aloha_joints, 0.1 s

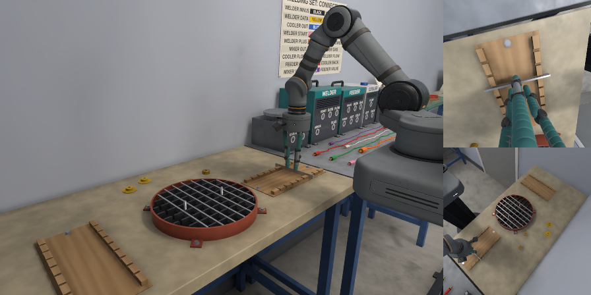R joints 48 -52 36 118 -8 30 57, 493 -94 39, -1 0 -100, -87 -50 1, 28. Torso joints 792. Base. Camera -124 810 440, 72 -63 -30, -66 -75 -1
[0.840, -0.912, 0.633, 2.062, -0.138, 0.525, 0.993, 0.22, 0.792, 0.000, 0.000, 0.000]

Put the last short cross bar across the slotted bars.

[0.844, -0.916, 0.661, 2.066, -0.127, 0.484, 0.998, 0.22, 0.792, 0.000, 0.000, 0.000]
